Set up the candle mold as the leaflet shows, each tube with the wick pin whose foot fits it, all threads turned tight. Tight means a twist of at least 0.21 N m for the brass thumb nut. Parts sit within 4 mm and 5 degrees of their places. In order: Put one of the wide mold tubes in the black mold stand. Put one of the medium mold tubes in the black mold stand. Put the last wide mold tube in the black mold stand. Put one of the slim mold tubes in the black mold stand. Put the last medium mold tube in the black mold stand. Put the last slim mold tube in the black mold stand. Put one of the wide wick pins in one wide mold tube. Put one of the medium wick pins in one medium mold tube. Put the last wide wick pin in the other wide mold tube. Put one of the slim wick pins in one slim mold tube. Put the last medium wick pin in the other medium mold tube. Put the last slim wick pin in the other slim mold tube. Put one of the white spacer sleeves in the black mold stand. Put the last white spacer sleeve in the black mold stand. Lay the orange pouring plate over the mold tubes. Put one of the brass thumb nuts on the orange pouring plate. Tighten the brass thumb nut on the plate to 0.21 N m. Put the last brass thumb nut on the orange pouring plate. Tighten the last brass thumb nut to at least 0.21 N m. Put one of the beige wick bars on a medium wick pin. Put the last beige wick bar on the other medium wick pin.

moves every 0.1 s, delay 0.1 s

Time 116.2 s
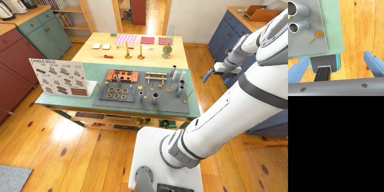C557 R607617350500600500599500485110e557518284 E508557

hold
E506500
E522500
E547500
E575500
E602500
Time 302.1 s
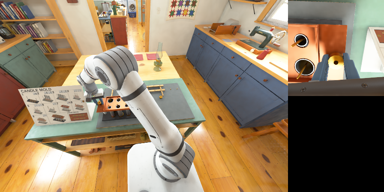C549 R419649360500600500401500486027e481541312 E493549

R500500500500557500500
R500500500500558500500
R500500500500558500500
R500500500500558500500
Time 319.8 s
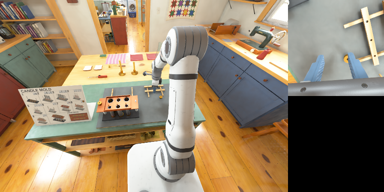C549 R527651397500600500504500600047e531534328 E493549

R534534512500475500500
R523538508500483500500
R514536505501490499500
R506528502501495499500
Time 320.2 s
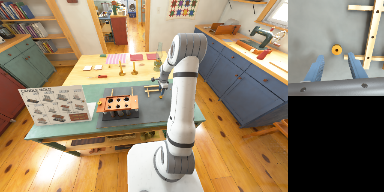C549 R540665402499600499473501596047e536542338 E493549

R502519500
R500510500
hold
hold
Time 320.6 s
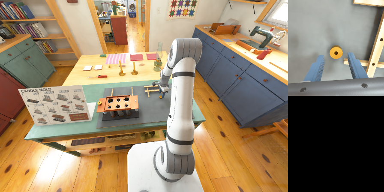C549 R541673402500600500471500596047e537544340 E493549

hold
R500508500
R500516500
R500520500
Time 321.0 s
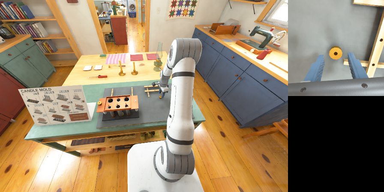C549 R541675402500600500471500596047e537546343 E493549

R500518500
R500514499
R500510500
hold
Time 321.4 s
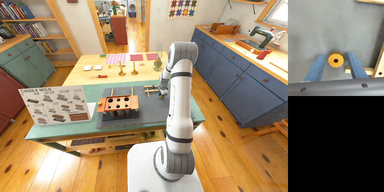C549 R541682402500600500471500596047e537550346 E493549

hold
hold
R500500500500500500472
hold
hold
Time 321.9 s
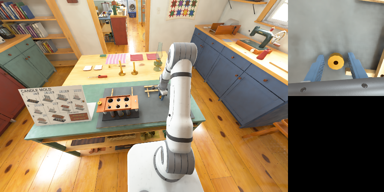C549 R541683402500600500471500596047e537550346 E493549

hold
hold
hold
hold
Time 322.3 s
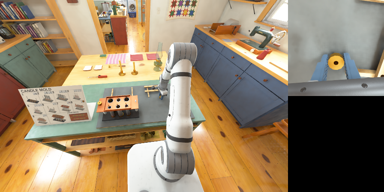C549 R541683402500600500471500596029e537550346 E493549

hold
R500490499500499500500
R498480498500498500500
R490468494500493500500
R481463488500487500500
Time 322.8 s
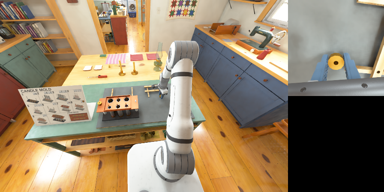C549 R539675401500600500467500594029e536545341 E493549

R470463481500479500500
R462468476500473500500
R458471473499471500500
R457471473499470500500
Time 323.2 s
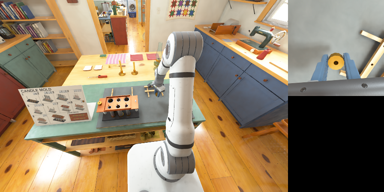C549 R527663394500600500440500580029e531537332 E493549

R458471473500470501500
R458471473500470501500
R457471473499470500500
R457471473499470500500
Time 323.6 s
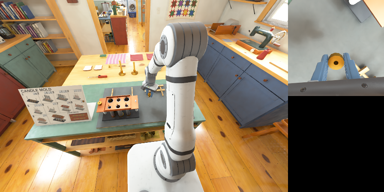C549 R509651383500600501412500548029e524529318 E493549

R457472473499470500500
R458473473500471501500
R461483475500473501500
R467495479499476500500
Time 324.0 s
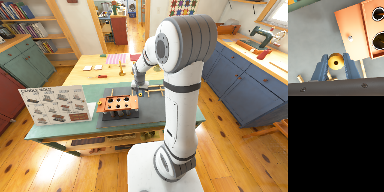C549 R490639370500600501400500503029e519523303 E493549

R479507488499485500500
R490513495500493501500
R498510499
R500504500500500500500
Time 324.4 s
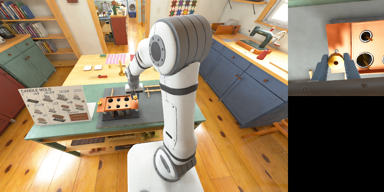C549 R484643367500600500401500488029e516523304 E493549

hold
hold
R500503500
R501507500
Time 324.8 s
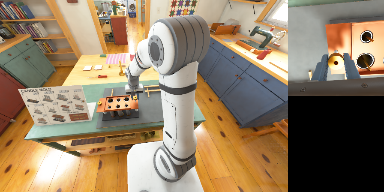C549 R484644367500600500401500489029e515524305 E493549

R501510499
R500509499
R500508500
R500507500
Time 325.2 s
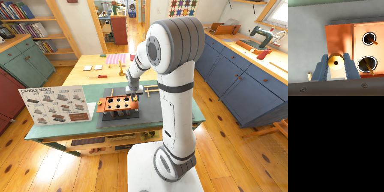C549 R484647367500600500401500489029e515524306 E493549

hold
hold
R500501500500523500500
R500501500500547500500
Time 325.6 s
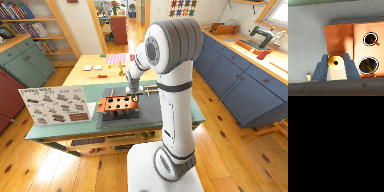C549 R484648367500600500400500500029e514525307 E493549

R500501500500559500500
R500501500500560500500
R500501500500561500500
R500501500500561500500
